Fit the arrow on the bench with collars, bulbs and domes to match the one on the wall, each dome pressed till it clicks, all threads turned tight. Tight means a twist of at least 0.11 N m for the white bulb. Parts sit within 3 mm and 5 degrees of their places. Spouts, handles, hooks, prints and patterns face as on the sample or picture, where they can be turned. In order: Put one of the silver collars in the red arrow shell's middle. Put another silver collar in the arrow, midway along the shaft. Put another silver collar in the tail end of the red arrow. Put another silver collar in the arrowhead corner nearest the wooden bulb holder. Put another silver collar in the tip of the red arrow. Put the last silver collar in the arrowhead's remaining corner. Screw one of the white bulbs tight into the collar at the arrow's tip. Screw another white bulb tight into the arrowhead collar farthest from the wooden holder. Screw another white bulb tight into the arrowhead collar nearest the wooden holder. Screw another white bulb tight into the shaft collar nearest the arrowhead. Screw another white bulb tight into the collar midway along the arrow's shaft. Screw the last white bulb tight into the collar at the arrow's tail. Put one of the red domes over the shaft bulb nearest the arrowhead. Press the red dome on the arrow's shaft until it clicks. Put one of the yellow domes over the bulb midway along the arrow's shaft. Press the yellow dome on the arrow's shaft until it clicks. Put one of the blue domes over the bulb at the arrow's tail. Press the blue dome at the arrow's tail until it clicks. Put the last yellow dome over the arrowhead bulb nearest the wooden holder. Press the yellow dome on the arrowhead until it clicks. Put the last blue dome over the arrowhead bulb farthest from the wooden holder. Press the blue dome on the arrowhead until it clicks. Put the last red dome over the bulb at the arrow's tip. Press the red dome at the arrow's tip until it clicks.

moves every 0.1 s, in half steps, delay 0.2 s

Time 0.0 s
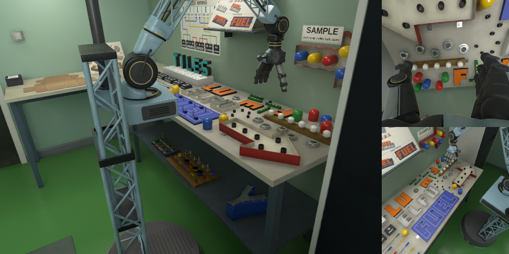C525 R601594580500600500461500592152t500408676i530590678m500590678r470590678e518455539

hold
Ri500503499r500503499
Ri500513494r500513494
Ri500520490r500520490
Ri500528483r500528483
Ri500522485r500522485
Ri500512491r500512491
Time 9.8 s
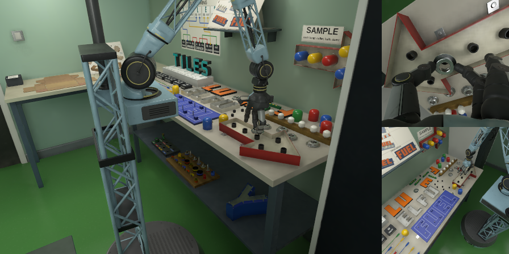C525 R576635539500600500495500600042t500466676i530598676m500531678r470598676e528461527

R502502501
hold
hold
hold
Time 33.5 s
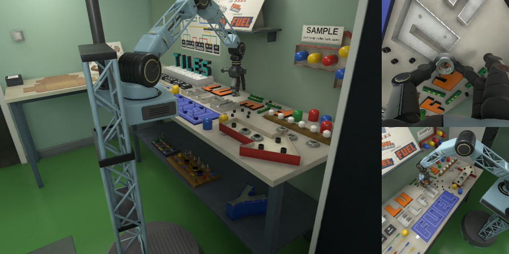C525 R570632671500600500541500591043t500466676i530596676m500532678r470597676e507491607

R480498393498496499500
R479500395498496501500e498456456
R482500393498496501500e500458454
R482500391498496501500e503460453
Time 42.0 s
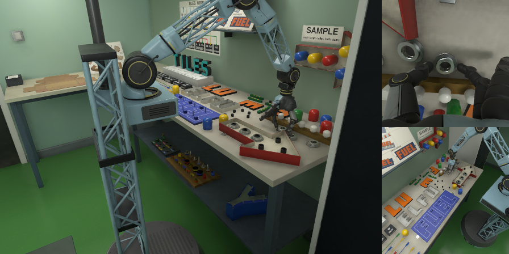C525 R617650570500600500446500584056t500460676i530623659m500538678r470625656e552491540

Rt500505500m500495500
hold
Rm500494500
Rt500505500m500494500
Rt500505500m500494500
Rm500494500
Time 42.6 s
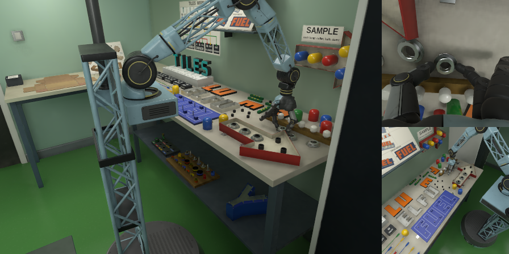C525 R617650570500600500446500584047t500464676i530622660m500534678r470625656e552491540

Rt500501500m500498499r500499501
Rt500503499i500502498m500493498r500497503
Rt500506498i500498502m500489496r500493506
Rt500508498i500493505m500487496r500493506
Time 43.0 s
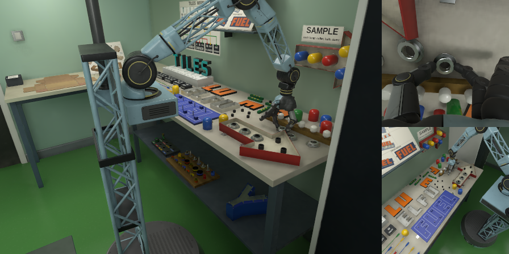C525 R617650570500600500446500584041t500466676i530622660m500530679r470625657e552491540

Rt500507498i500491507r500492506
Rt500508498i500492506r500492506
R498496499i500496503r500492506
R498490499m500487496r500492505
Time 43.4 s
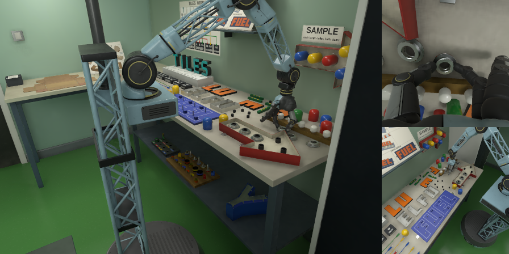C525 R617650570500600500446500584040t500467676i530613667m500530678r470618663e552491540

R499482498500502500500r500492505
R496474491500508500500r500492505
R490458475500520500500i500499500r500492505e474462495
R483442458500532500500r500492504e463448490
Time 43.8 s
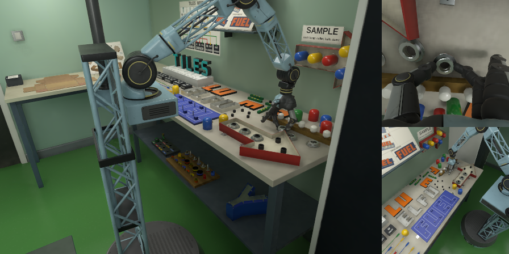C525 R617648570500600500446500584040t500467675i530609670m500530678r470608670e551489540

R471440438500546500500e459440483
R465450422500558500500i500495503e458442480
R463468415500564500500i500493504r500496502
R461484415499564502500
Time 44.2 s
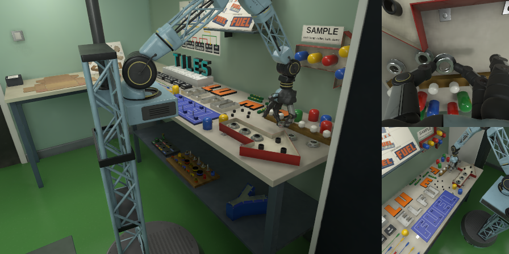C525 R613638562500600500466500594040t500467675i530607670m500530678r470598675e544479537

R461494415499564502500
R463500415499564502500i500497501
R465502422499560502500
R469502431500552500500i500497501
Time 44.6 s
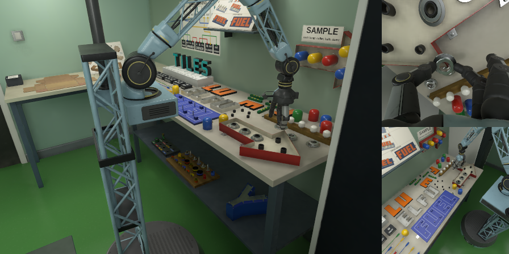C525 R605633544501600500513500599040t500467675i530601674m500530678r470595676e538471533

R478504452500538500500i500496501
R486506469498524501500
R494508486498510501500
R499508498
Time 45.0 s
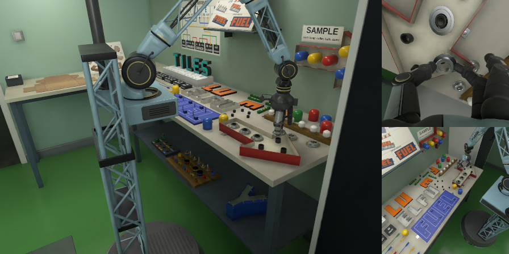C525 R599634530500600501549499587040t500467675i530597675m500530678r470595677e536468530

hold
R500502500
hold
hold
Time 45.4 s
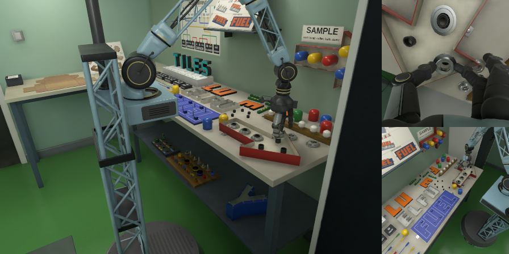C525 R598636528500600500553500585040t500467675i530594676m500530678r470595677e536469530

R500500500
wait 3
R499500502
R501502504
R501508504
R499512502
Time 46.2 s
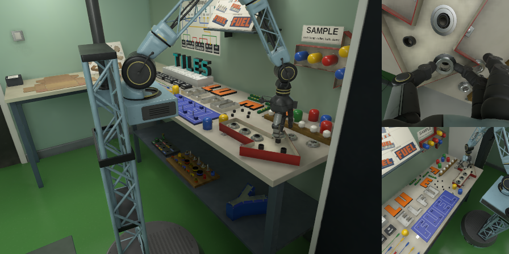C525 R598636528500600500553500585040t500467675i530595676m500530678r470595677e537469530

R499514502
R500512500
R502510501
R502506499
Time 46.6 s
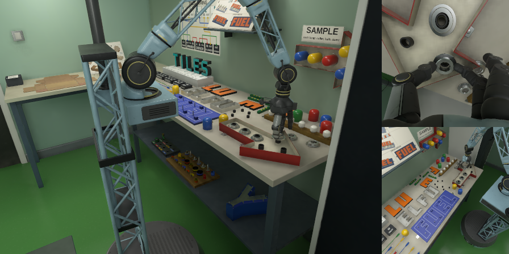C525 R598638529500600499553501585040t500467675i530595676m500530678r470595677e538471531

R501504498
R499504498
R499510498
R500514500
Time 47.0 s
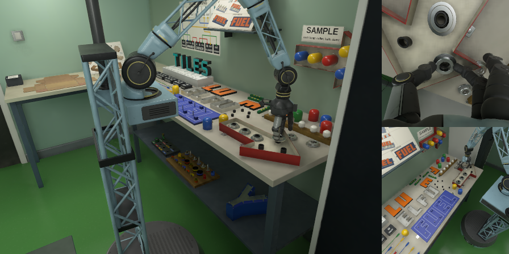C525 R599640528500600499553501585038t500467675i530595676m500529678r470595677e539472530

R499516502
R499514502
R500512500
hold
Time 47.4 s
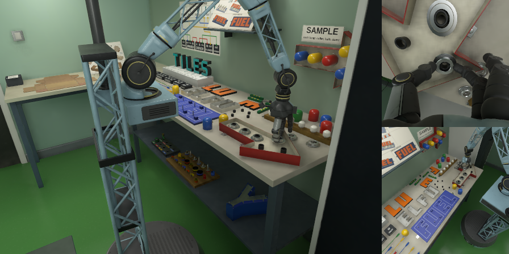C525 R599643529500600499553501585038t500467675i530595676m500529678r470595677e541474530

R500502500
hold
hold
Rt500504499m500494499
Rt500501500m500499500
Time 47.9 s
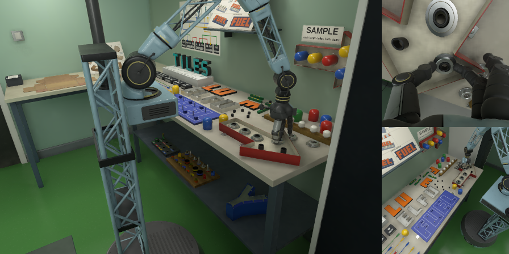C525 R599644529500600499553501585039t500467675i530595676m500529678r470595677e542475530

Rt500499500m500501500
Rt500499500
Rt500499500m500501500
Rt500498500i500502499m500501500r500502499
Rt500495500m500504500
Rt500496500
Rt500498500i500509496m500504500r500509495
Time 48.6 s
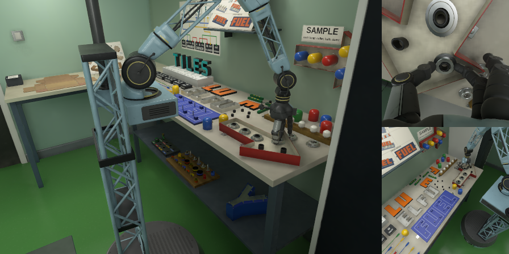C525 R599644529500600500553500585043t500465676i530595675m500531678r470595676e542475530

Ri500518490r500517490
R500496500i500517490r500519489
R500488500i500515490r500518488
R505476505500494500500i500512492r500513490
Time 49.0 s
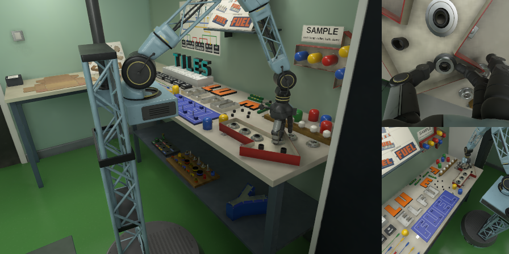C525 R599644529500600499553500585050t500462676i530604672m500535678r470603672e542475530

R515464512500484500500i500509493r500508493
R530464527500468500500i500506495
R545478539502452501500e504506501
R557492549502440501500i500502498r500501499e518520501
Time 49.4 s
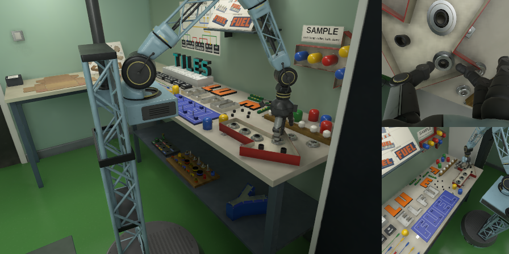C525 R601639530500600500546500589050t500462676i530622660m500535678r470623659e539472530

R562500554500434500500r500501499e525528499
R562504552500434500500i500501499e528532495
R557512549500438500500
R547516540501450498500
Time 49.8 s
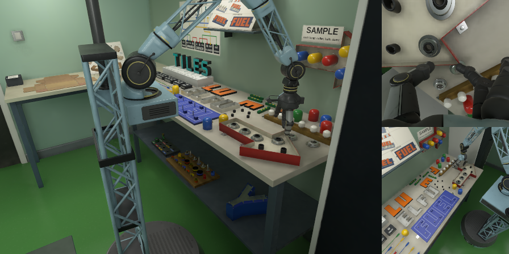C525 R613637541500600500503500600050t500462676i530624657m500535678r470624657e544478530

R531518529501466498500
R515516514501482498500
R507512504
R500508500
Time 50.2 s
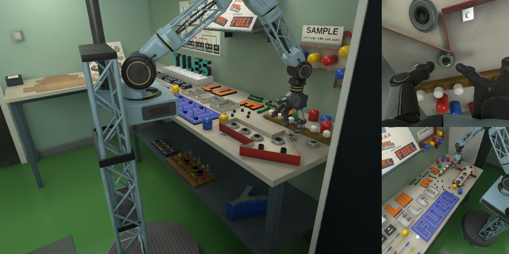C525 R621640548500600500470500595050t500462676i530624657m500536678r470625657e549484530

R500504500
hold
hold
hold
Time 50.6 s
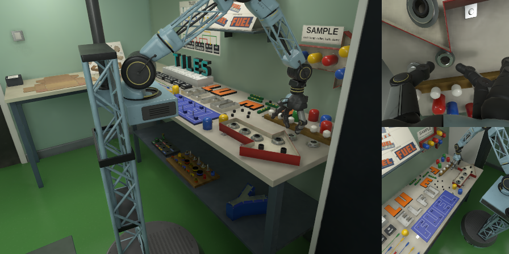C525 R622642549500600500469500595050t500462676i530624657m500536678r470625657e549485530

hold
R499516498t500497500m500503500
R497530497
R497536497
R498528499
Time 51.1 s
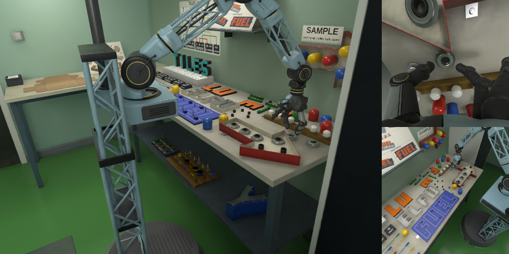C525 R622644548500600500469500595052t500461676i530624657m500537678r470625657e550485530

R500522500
R502516501
R500510500
hold
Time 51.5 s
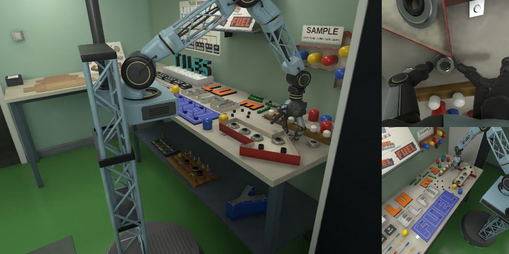C525 R622650548500600500470500595055t500460676i530624657m500538678r470625657e552489530

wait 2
Rt500501500m500498500
Rt500505500m500495500
Rm500495500
Rm500495500
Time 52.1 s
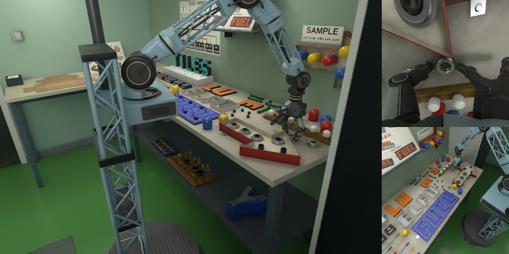C525 R621650548500600500470500595053t500460676i530624657m500537678r470625657e553490531

Rt500505500m500495500
Rm500495500
Rt500504500m500495500
Rt500501500m500497499
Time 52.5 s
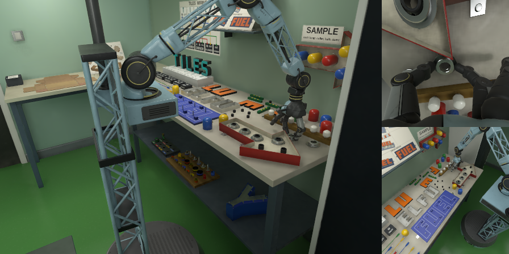C525 R621650548500600500469500595043t500465676i530624657m500532678r470625657e553490530

Rt500504499i500497503m500493498r500496503
Rt500507498i500493506m500488496r500493506
Ri500493506r500492506
Rt500508498i500492506m500487496r500492506
R500498500i500492506r500492506
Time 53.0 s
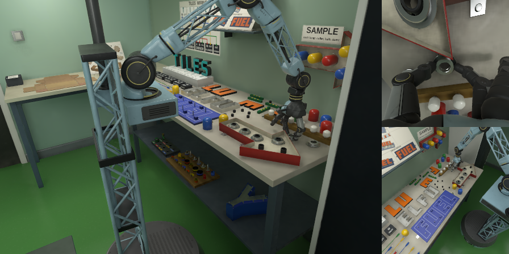C525 R621650548500600500469500595041t500466676i530620661m500531678r470620661e553490530

R500494500i500492506r500492505
R500488500i500492505r500492505
R501482498i500492505r500492505
R501476498i500492505r500492505
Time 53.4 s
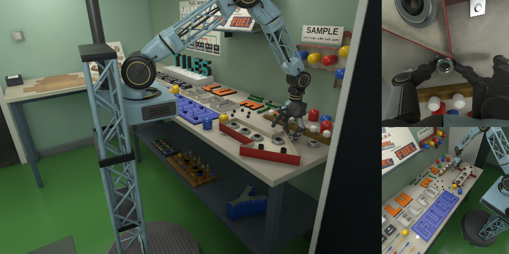C525 R621649548500600500469500595041t500466676i530610668m500531678r470609668e552489530

R499458498i500492505r500492504
R496442493501498502500i500492504r500492504
R485438477501496502500r500493504
R477450456500492500500
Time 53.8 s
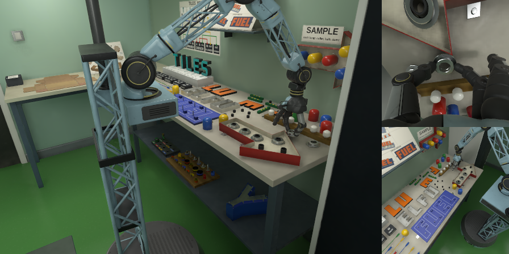C525 R621643548500600500469500595041t500466676i530602673m500531678r470601673e550486530

R466468437500490500500i500497501r500497502
R456486419500488500500
R452496410500486500500
R450498410499484502500
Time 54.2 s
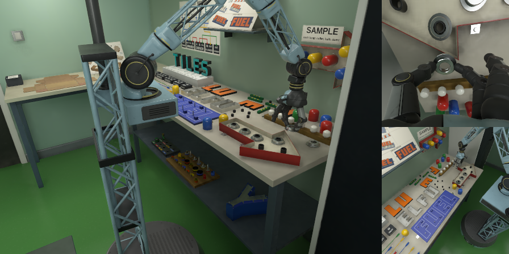C525 R614634535500600500462500593041t500466676i530596676m500531678r470595676e543475520

R448498411499484502500
R450500412500486500500e476480446
R455502415500486500500e478484451
R460502427499488502500
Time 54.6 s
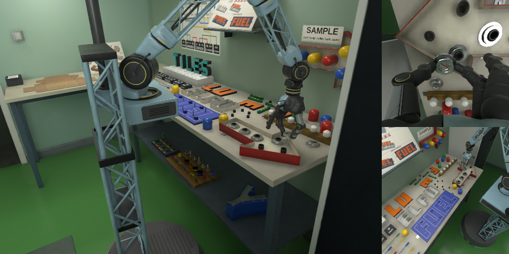C525 R605634518500600500453500588041t500466676i530595676m500531678r470595676e539471510

R471504448499492502500
R482506468499494502500
R492506485
R499506498
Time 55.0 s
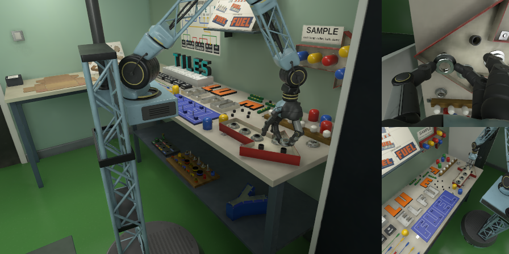C525 R598634505500600500446500584041t500466676i530595676m500531678r470595676e535469500

R500506500
R500504500
hold
hold
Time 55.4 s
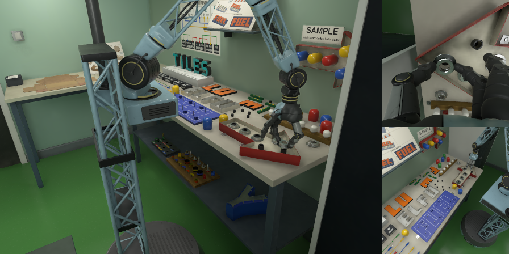C525 R597636504499600500446500584041t500466676i530595676m500531678r470595676e535470499

hold
R499506502
R499514502501500498500
R499518502
R498514499
R499508502
